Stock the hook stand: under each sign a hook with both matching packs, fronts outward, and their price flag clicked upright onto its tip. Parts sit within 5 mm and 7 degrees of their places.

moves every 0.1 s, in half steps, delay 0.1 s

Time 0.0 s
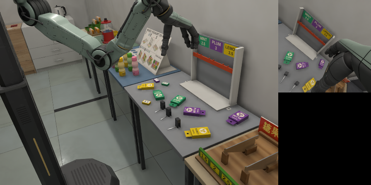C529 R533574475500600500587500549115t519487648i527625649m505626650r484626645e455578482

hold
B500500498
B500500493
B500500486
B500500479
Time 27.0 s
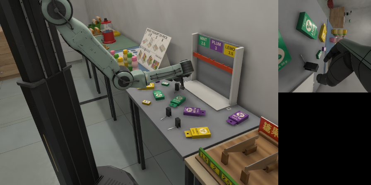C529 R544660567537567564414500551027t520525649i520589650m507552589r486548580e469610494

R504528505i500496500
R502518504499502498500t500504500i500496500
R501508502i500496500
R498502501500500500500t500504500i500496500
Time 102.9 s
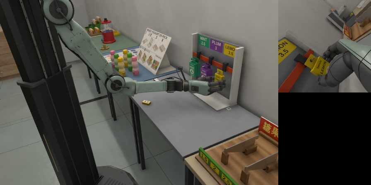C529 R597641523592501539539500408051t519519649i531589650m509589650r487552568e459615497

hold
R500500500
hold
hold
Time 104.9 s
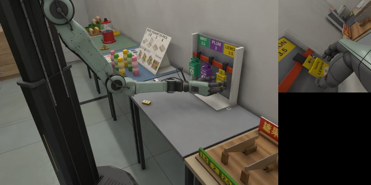C529 R592642521592501538538501408073t519510649i531602650m508602650r487549579e452618495

R436512519533522501500
R436516533544530505500
R439516540549534507500
R441514544549536507500
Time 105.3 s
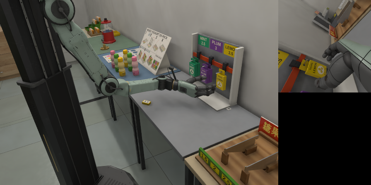C529 R578645525598496520521527406075t519509649i531603650m508603650r487548579e447619500

R442512547550536509500
R441512550550536509500
R443510549550536509500
R445508548551536510500
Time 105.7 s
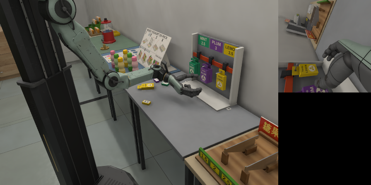C529 R567647532600498495497557418075t519509649i531603650m508603650r487548579e449616507

R444506547549538511500
R444504547549538511500
R447504548549538511500
R447504548549538511500
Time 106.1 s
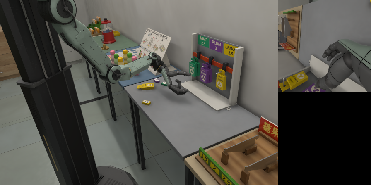C529 R552650543593514467471584454075t519509649i531603650m508603650r487548579e452611518

R447504548549538511500
R448504545549538511500
R448504545549540511500
R448504545550540513500
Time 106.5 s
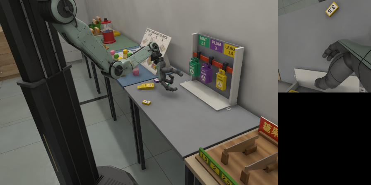C529 R540652552579537451457590497075t519509649i531603650m508603650r487548579e454609521

R448502545548538514500
R449502542548538514500
R449502542548540514500
R449502542548540514500
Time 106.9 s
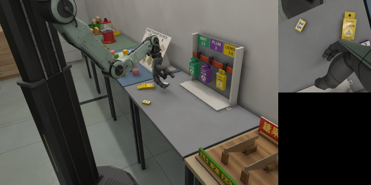C529 R529654561562559448454581536075t519509649i531603650m508603650r487548579e454609520

R448504541546540515500
R448506541546540515500
R447508539546540515500
R447508539547540517500
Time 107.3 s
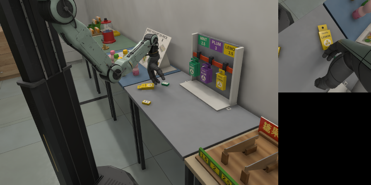C529 R515656572538583460466553578075t519509649i531603650m508603650r487548579e449614513

R444510538547540517500
R446512537545540517500
R451510533541536514500
R456508528536530512500
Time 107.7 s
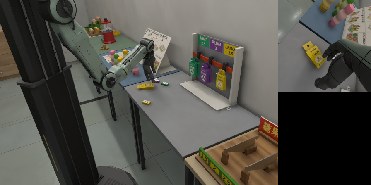C529 R502659582519597482488520597075t519509649i531603650m508603650r487548579e440620503

R466508522529524511500
R476506515521518508500
R488504507511510504500
hold
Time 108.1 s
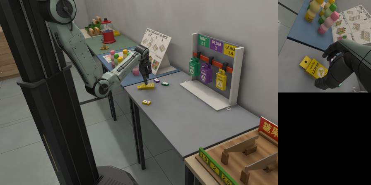C529 R495661587511599499504501600075t519509649i531603650m508603650r487548579e434622497

hold
R500500500
hold
hold
R500516500
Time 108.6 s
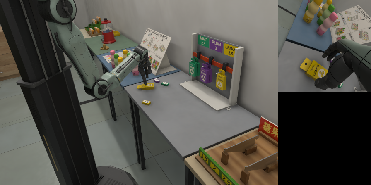C529 R495661587510599499504500600075t519509649i531603650m508603650r487548579e434622497

R500534500t500502500i500498500m500498500
R500544500t500505500i500495500m500495500
R500542500502500499500
R499534498t500504500i500495500m500495500
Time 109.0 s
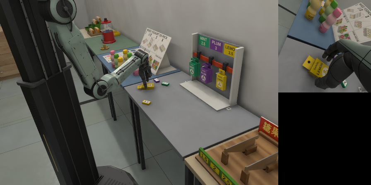C529 R495669587510599500504500600067t519513649i531599650m508599650r487548579e433623496

R499522498t500504500i500495500m500495500
R500510500i500495500m500495500
Rt500504500i500495500m500495500
Rt500504500i500495500m500495500
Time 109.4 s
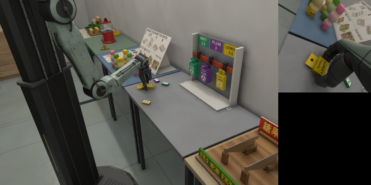C529 R495672587510599500504500600057t519517649i531593650m508593650r487548579e433623495

Rt500504500i500495500m500495500
Rt500499500i500495500m500495500
Rt500502500i499499500m500499500
R499496498t501507499i499499500m500499499r500500498
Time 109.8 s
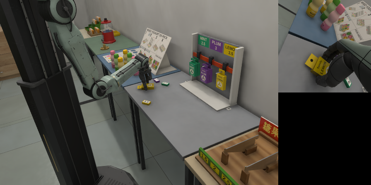C529 R495672587511599500504500600054t519516649i531589650m508589650r487548579e433623495

R502476499t501513499i499498500m500498499r500500496
R507454497505504502500m500496499
R527452482516518506500t500511499i500493499m500494499r500500496
R548460461529532511500m500493499r500500497
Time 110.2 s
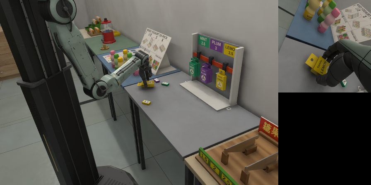C529 R497664586509599505511494599051t520520649i531591650m508591650r487549575e433623494

R565468449539542513500r500500497
R572474444544548516500r500501497
R573478443547550517500
R573478443546550515500r500501497
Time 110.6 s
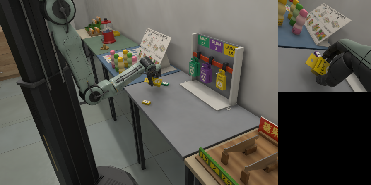C529 R512658575504594535545467583051t519520649i531590650m508590650r487549571e427625485

R573480442544552516500
R572482440546552515500r500501497
R571482442546552515500
R571484442546552515500
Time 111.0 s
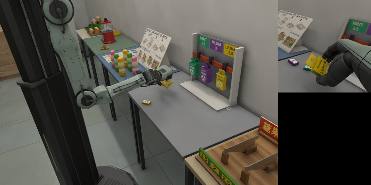C529 R528652563513577562576452544051t519520649i531589650m508590650r487550568e421625480

R571484442547552512500r500501499
R571484442546552510500
R573486442544554507500
R574488439541558504500
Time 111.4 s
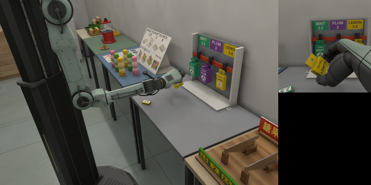C529 R545647551535554577587451494051t519520649i531589650m508590650r487551567e419625479

R573492442536558502500
R568492446531556497500
R568494446531554497500
R570496445534552498500
